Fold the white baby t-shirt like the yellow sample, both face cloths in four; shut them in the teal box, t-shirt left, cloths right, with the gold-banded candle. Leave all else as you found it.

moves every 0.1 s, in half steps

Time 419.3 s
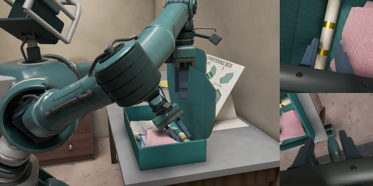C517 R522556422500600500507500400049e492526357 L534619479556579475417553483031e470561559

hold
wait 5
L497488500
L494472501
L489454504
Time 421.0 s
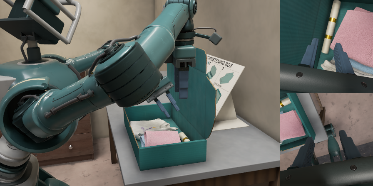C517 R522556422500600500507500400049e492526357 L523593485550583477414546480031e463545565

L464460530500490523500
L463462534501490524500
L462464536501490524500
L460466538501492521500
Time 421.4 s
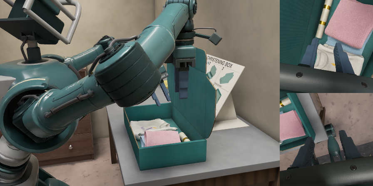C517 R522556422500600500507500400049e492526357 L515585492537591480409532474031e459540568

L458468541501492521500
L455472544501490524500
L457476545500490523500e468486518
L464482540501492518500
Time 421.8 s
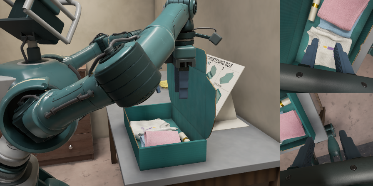C517 R522556422500600500507500400049e492526357 L507580499525595482407519469031e452538572

L472488529502496514500
L485494516501498508500
hold
L500500500
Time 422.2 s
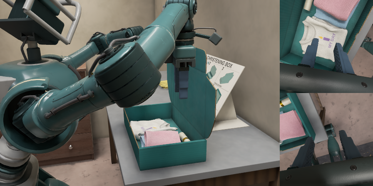C517 R522556422500600500507500400049e492526357 L502577505518597483407512466031e449537574

hold
R500500500500502500500 L500500503500500500519
R501498498502506501500 L498494516498500499500
R504496498505510504500 L492488532496500499500
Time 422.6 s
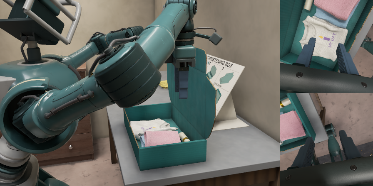C517 R522556422500600501505501400049e492526357 L502577506518597483407512466046e448538574

R508494496508518506500 L486480553493502499500
R509492495511524509500 L485474567493502499500
R509492495511526509500 L486472573491502498500
R511492496512526507500 L486474573491504498500
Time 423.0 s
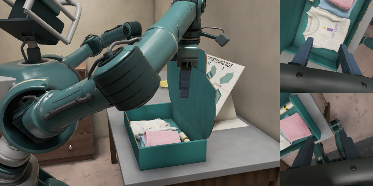C517 R524554421495600508489507401049e491527356 L499572518519596477406511466050e438541581

R512492497512526507500 L486474570490504500500e446512524
R514492498514526508500 L488474567490502500500
R514494498513524510500 L489474563491502498500
R516494500511524509500 L489478560493504499500
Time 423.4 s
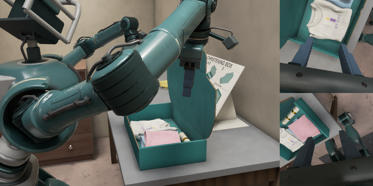C517 R527553421491598518471515406049e491529354 L496567532519593470406509468050e427544585

R516494502511526509500 L490478558493504499500
R516494502512526507500 L491478557490502500500
R516496502514526508500 L494480553491502498500
R516496502513526510500 L495480549491502498500
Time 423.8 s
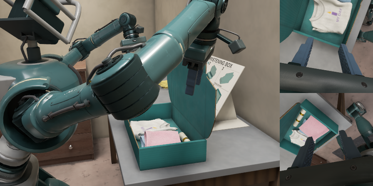C517 R530552421490595529453521414049e491530353 L494562544520591463405508470050e421547587

R518496504511526509500 L495482545491502498500
R519496505511526509500 L498482542490502500500
R518498506511524509500e495500496 L498482539490504500500
R518498506513524510500 L500482536491504498500
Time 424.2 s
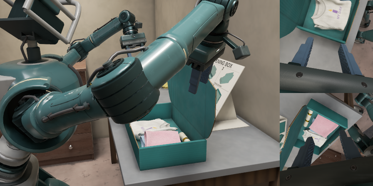C517 R534551422489592538436523426049e491531353 L493558553520588457405507471050e419548587

R518496506511524511500 L501484531493502499500
R518498506512524514500 L503486528493502499500
R518500509512522517500 L507488523490504500500e504492498
R520500510512522517500 L510488523490504500500
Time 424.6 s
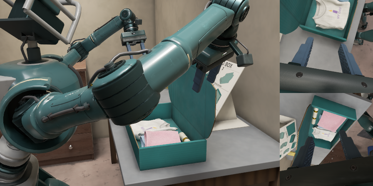C517 R537551424487587547423521440049e491532353 L494555559519585451404506473050e420547587

R521500512509522517500 L520488523492502501500
R523500510509522517500 L530490523493502502500
R524500511510522516500 L541490525493504502500
R524500511510522516500 L549490525494504501500
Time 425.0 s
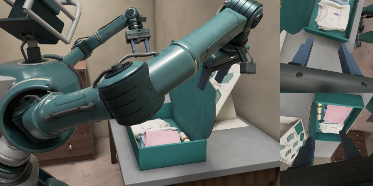C517 R542551426485582556412515455049e493533354 L500552564517582445403503475050e426545585

R524500514512522517500 L556490526493504499500
R526500515512522517500 L561492525492504501500
R527500514510522516500 L567492525493504502500
R526502513510520516500 L568494520493504502500
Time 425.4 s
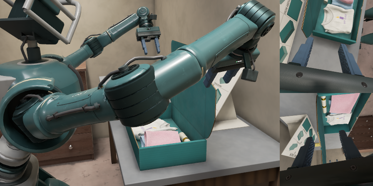C517 R547550429485575564405506470049e495534356 L512550570515579440402501478050e442541579

R520502510509516512500 L551496512494502501500e568464449
R512502507505510507500 L533502506497502500500e542464459
R508500506503506505500 L521498506500500500500e531462461
R505500504502504504500 L515496507e524470463
